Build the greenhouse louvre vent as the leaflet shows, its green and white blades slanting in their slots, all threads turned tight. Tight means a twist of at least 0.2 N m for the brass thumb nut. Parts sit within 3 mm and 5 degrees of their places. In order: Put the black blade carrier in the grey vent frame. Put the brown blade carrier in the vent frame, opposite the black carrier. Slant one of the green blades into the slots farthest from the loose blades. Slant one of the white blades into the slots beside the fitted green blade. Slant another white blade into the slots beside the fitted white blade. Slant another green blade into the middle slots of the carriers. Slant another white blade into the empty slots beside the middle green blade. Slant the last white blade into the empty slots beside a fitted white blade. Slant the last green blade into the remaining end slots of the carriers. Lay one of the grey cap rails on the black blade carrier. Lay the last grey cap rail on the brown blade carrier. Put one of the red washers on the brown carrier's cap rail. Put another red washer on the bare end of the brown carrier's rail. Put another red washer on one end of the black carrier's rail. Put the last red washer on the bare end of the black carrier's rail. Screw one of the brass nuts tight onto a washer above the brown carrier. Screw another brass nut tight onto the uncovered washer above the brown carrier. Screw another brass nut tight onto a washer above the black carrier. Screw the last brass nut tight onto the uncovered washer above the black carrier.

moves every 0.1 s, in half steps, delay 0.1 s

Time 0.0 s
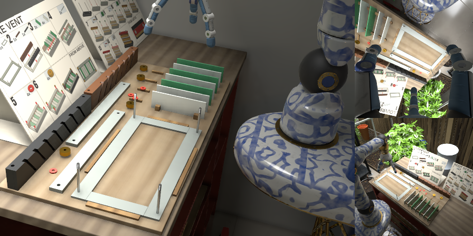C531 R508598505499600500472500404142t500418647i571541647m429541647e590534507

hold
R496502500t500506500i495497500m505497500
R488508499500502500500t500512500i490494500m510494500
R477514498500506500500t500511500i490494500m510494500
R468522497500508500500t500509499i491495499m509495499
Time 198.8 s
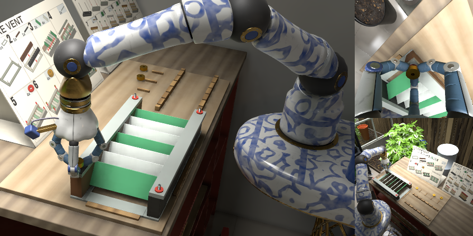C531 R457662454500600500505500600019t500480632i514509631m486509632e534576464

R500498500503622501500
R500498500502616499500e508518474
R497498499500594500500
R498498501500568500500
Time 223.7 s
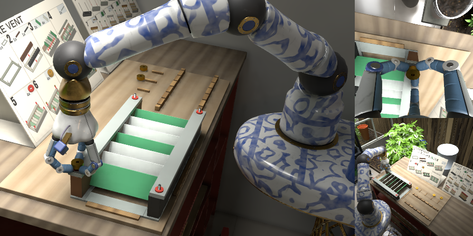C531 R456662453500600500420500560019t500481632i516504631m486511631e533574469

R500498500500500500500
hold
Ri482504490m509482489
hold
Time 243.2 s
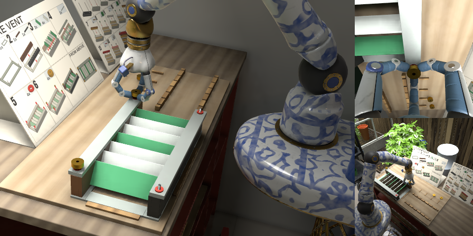C531 R481661537499600500443500582020t500482632i516508631m485509632e540554501

R499500498500622500500e486518460
R499500498500620500500
R497498499500620500500i488495492m512490491
R497498499500622500500
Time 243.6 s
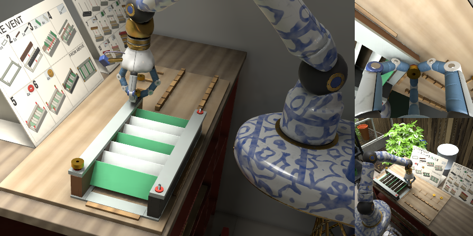C531 R481661537499600500526501597020t500481632i516508631m485509632e537557493

R497498499500620500500
R499498498499618498500
R498500501499620498500e484532461
R498500501502618499500
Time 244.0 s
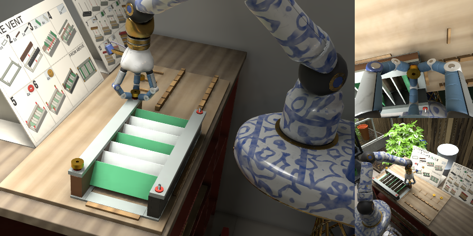C531 R481661536499600499591501542020t500481632i515509631m484508632e534562487

R498498501502596499500
R498498501500568500500
R501498502500536500500
hold
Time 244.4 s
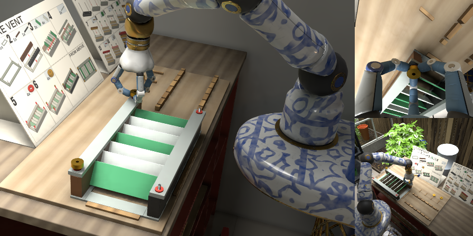C531 R481661536499600500596501474020t500481632i515509631m484508632e532567480

Rt500507496i491494494m511493493
Rt500506497i493496496m509494494
Rt500505498i494496497m507495496
R500498500500494500500t500502499i498499499m503498499
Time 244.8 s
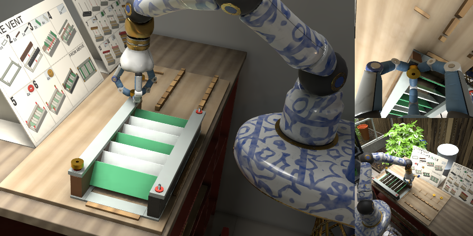C531 R481661536499600500595501469021t500481632i515509631m484508633e532567480

R500500500500486500500t500500499i500500499m500500499
R500500500500478500500t500499499i501501499m499500499
R500500500500470500500t500498499i501501499m499500499
R500500500500460500500t500498500i502501500m499501500
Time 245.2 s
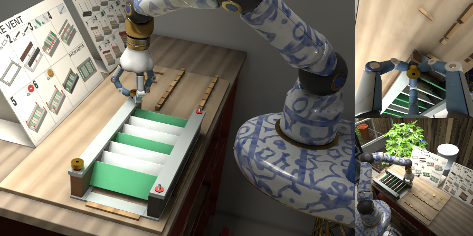C531 R481661536499600500598501480024t500479632i516510631m482509633e532567481

R502500499500446500500t500497500i503501500m498502500
R502498499500420500500t500499500e508484516
R502498499500396500500t500499500
R500500500500384500500i501500501m499501500
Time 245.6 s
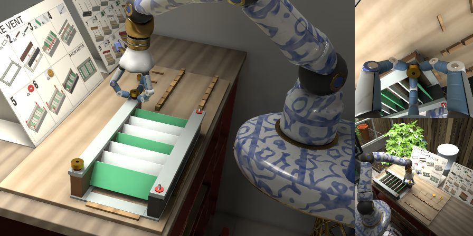C531 R481661536499600500596501528029t500477632i519511631m480510633e534564484

R500500500500382500500
R500498500500382500500t500500501i501501501m500501500
R502498499500380500500
R502500499500380500500
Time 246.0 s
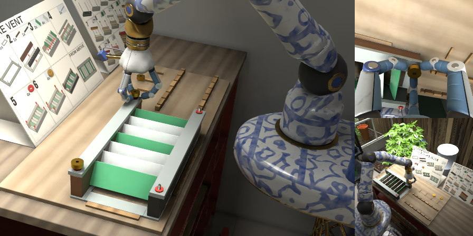C531 R481661536500600500542500591030t500477632i520511632m480511633e536559491

R502500499500380500500
R502498499498380501500e510486531
R500498500498382501500
R501500502500380500500
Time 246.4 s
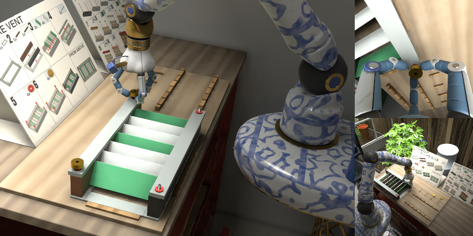C531 R481661536499600500457500590031t500477633i520512632m480512633e539555498

R501500502500382500500
R500498500500382500500
R500498500500380500500
R501500502500380500500
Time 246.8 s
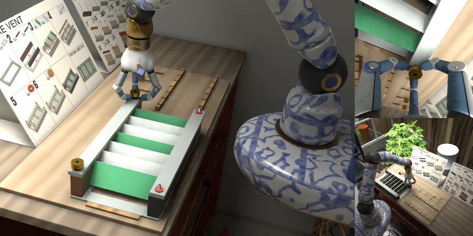C531 R481661536499600501403499526031t500477633i520512632m480512633e541552505

R501500502499382498500
R498500501499380498500
R498498501500382500500e507496523
R500498500498380501500
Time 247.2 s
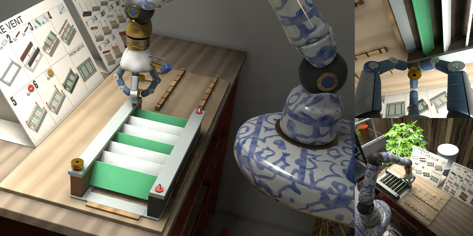C531 R481661537500600501418500443031t500477633i520512632m480512633e543551512

R499500498498380501500
R498500501500382500500
R500500500500382500500
R500500500500382500500
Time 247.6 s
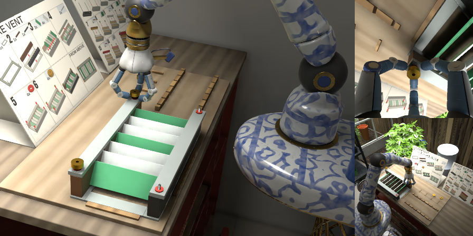C531 R481661537499600501491501400031t500477633i520512632m480512633e544550517

R500500500500382500500e506500522
R500500500500382500500
R499498498500384500500
R500498500500406500500
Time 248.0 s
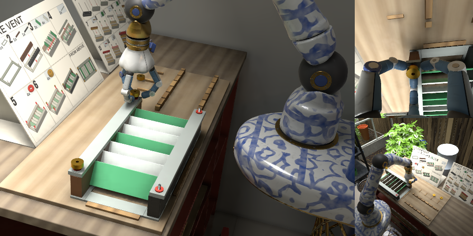C531 R481661537499600501570501428031t500477633i520512632m480512633e546550523

R500500500500434500500
R502500499498464501500
hold
hold
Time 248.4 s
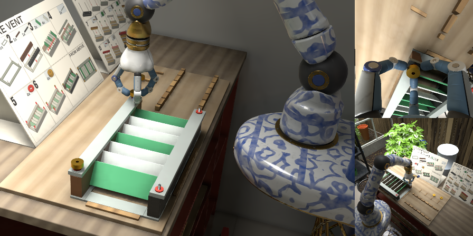C531 R481661536499600500593501463031t500477633i520512632m480512633e547551526

hold
R498500501500504500500t500505500i496497500m504497500
R499500503500510500500
R501500502500516500500t500505500i496497500m504497500
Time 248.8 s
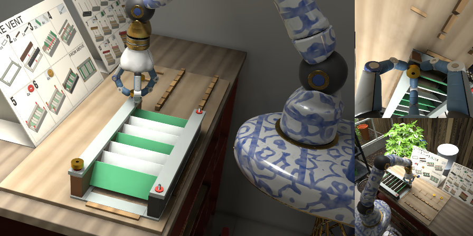C531 R481661537499600500592501461027t500479633i519511633m481511633e547551527

R502500499500520500500t500498500i496498500m505498500
R502500499500526500500t500498499i498499500m500500499
R501500502500538500500t500504497i495498497m505497497
R501500502500568500500t500509495i491496493m509495493
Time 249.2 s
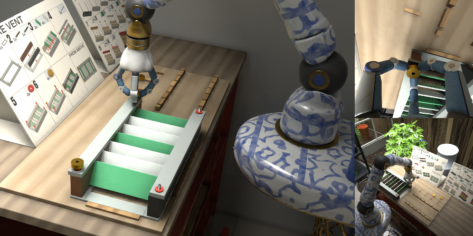C531 R481661537499600500584501446024t500478633i517509633m483509633e547551526

R500500500500596500500i491496493m510493493
R500500500500610500500t500507496i490496494m510492493e492500468
R501498502500612500500t500508496i489495494m511491492
R501498502499614498500i488495493m512491491
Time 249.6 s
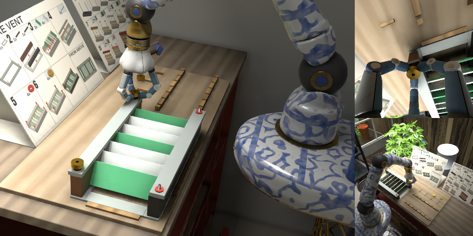C531 R481662537499600500531501405020t500481632i515508631m484510632e546550521

R501498502499614498500
R503498501500614500500
R503498501500612500500i488495492m512490491
R503498501499612498500
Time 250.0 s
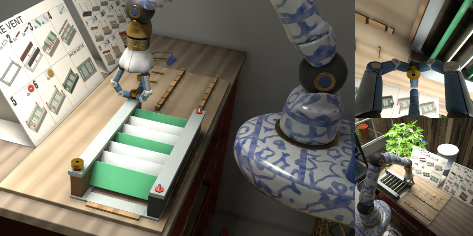C531 R481662537499600500451500413020t500482632i515508632m484510632e544551516

R501498502499614498500e489504467
R501498502500614500500
R503498501500612500500
R503498501500614500500
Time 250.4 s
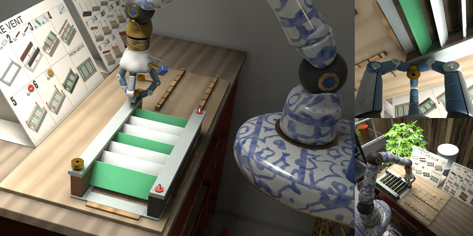C531 R481662536499600500403499477020t500482632i515508632m484510632e542551510

R503498501499612498500
R503500501499612498500
R500500500500612500500
R502498499502614499500e490510465
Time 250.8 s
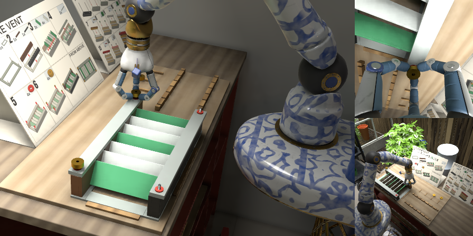C531 R481662537500600500416500555020t500482632i515508632m484510632e541553505

R502498499500614500500i488496492m512489491
R502498499500614500500
R500500500500612500500
R499500498500612500500e488518464
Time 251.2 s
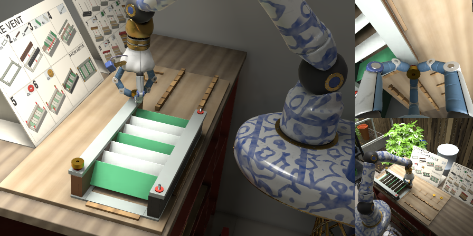C531 R481662537499600500484500599020t500482632i515508632m484509632e539555498

R499498498500612500500
R499498498500614500500
R499500498500614500500
R499500498500614500500
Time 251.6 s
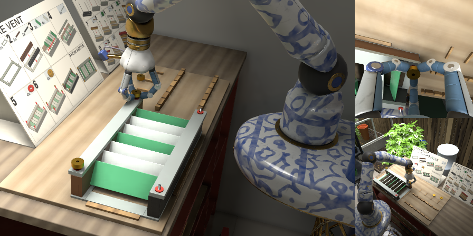C531 R481662537499600500562501578020t500482632i514508631m484509632e536559491

R499498498499612498500e485528463
R499498498499612498500
R496500497502608499500
R499500498502592499500
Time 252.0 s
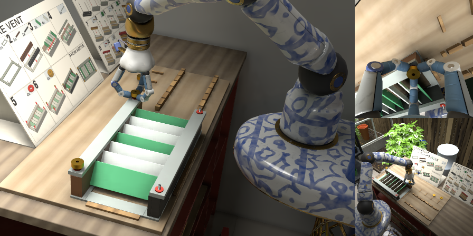C531 R481662537499600500600501509020t500482632i515508631m484509632e533564484

R499498498500566500500m512489490
R500498500500536500500
hold
Rt500506497i490497494m511490491
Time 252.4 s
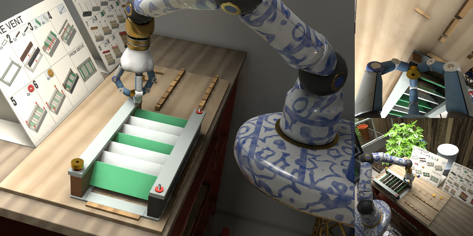C531 R481662537499600500595501468020t500481632i514508631m484509632e532567480

Rt500505498i492498496m509491493
Rt500504498i494498497m507493495
R499500498499494498500t500501499i498499499m503498498
R499500498499486498500t500500499i500500499m500501500
R499500498500478500500t500499500i501500500m499501500
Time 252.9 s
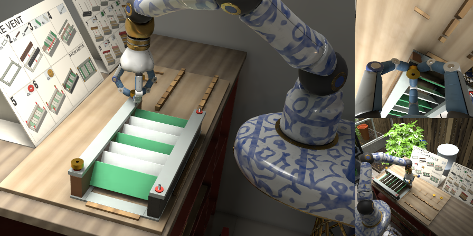C531 R481662537499600500595501470021t500481633i515509632m483509633e532567480

R501500497500470500500t500498500i501501500m499500500
R502500499500460500500t500498500i502501500m498500500
R500500500500446500500t500497499i502501499m497501499e504490509
R500500500500420500500i502501499
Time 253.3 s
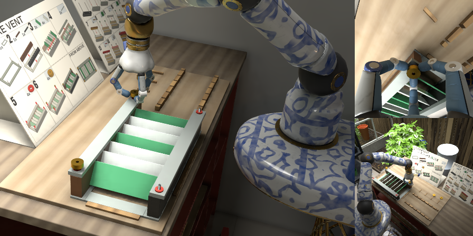C531 R481662536499600500600501491025t500478633i517510632m482510633e533566482

R501500497500396500500t500499500i502501500m499501500
R502498499500384500500
R502498499500382500500i501500500
R500498500500382500500
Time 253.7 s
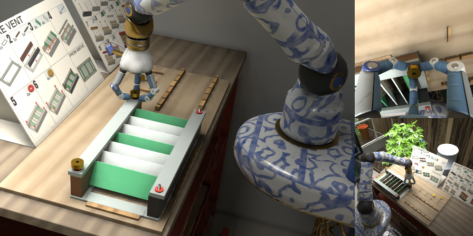C531 R481662536500600500582500557030t500477632i519511632m480511632e535561487

R501500502500382500500i501500500m500501500e513480532
R503500501498382501500
R502500499498382501500
R500498500500380500500
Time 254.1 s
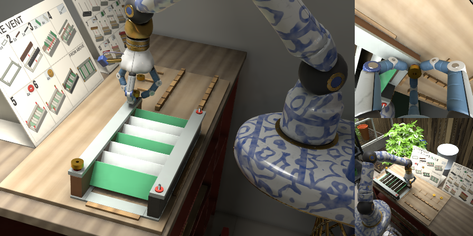C531 R481662536500600500511500599030t500477632i520511632m480512633e537557494

R500498500500380500500
R500498500498380501500i500500501e511488528
R501500502498380501500
R501500502500382500500
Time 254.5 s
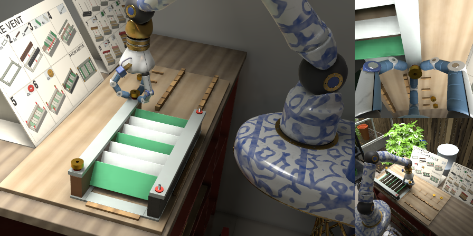C531 R481662536500600500431500572031t500477632i520511632m480512633e540553501

R501500502500382500500
R501498502500382500500
R500498500500380500500
R500500500500380500500
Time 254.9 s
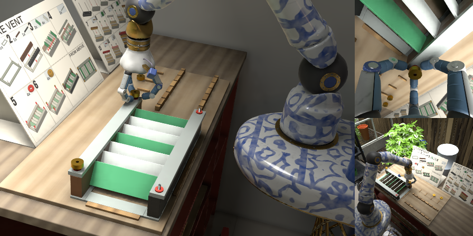C531 R481662537499600501400500494031t500477632i521512633m480512633e542552508

R498500501500382500500
R498498501500380500500
R500498500500380500500e506498522
R500500500499380498500
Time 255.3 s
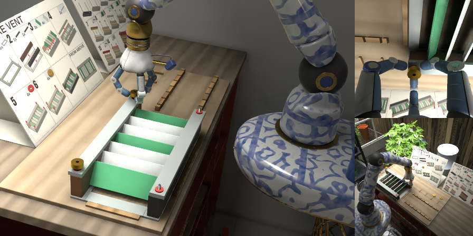C531 R481662537499600501440500420031t500477632i521512633m480512633e544551515

R500500500499380498500
R500500500500380500500
R500500500498380501500
R499500498498380501500
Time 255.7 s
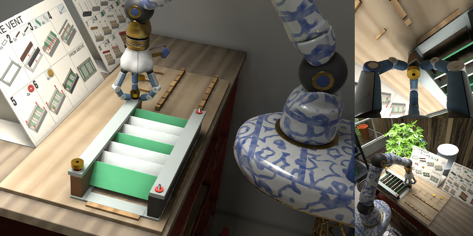C531 R481662537500600501522501403031t500477632i521512633m480512633e545550520

R500500500500384500500
R500498500500406500500
R499498498500434500500
R500500500500464500500
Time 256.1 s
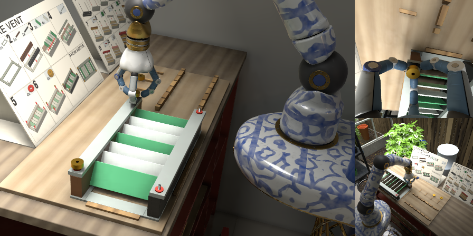C531 R481662537500600501586501448031t500477632i521512633m480512633e546551526

hold
R500500500498498501500
hold
hold
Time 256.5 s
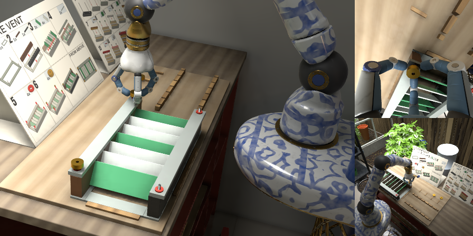C531 R481662536499600500593501463031t500477632i521512633m480512633e547551527

R500500500500506500500t500503500i497499500m502498500
R500500500500510500500t500505500i495497500m504497500
R501498502500514500500m504497500
R501498502500518500500t500499500i495497499m505498500e499498487
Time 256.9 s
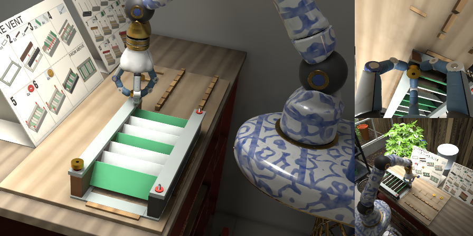C531 R481662536499600500592501460027t500479632i518511633m481511633e547551527

R500500500500528500500t500499500i499499499m501500500
R500500500500540500500t500503498i495497496m505497496
R500500500500568500500t500507497i491495494m509495494
R501500502500596500500t500508496i489495493m510493493
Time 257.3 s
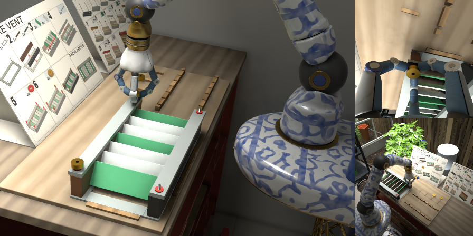C531 R481662537499600500582501442023t500479632i517509633m484510633e546551525

R501498502500610500500t500507496i489494493m511493493
R501498502502614499500t500508495i488494492m511492492
R501498502502614499500i488493492m512491491
R501498502500614500500
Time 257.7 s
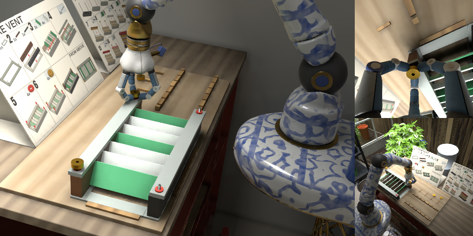C531 R481662536499600500521501402020t500481632i515508632m485511632e545550520

R502498504500614500500
R502498504499614498500e491504471
R504498503499612498500
R503498501500612500500
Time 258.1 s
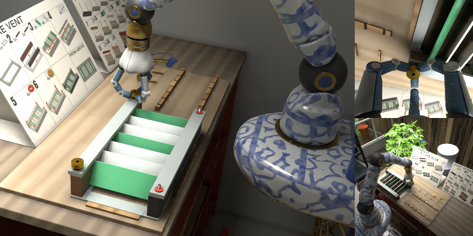C531 R481662537499600501442500418020t500482632i515508632m485510632e544551514

R503498501500614500500
R503498501500614500500
R503498501500614500500
R502498499500614500500e489508467
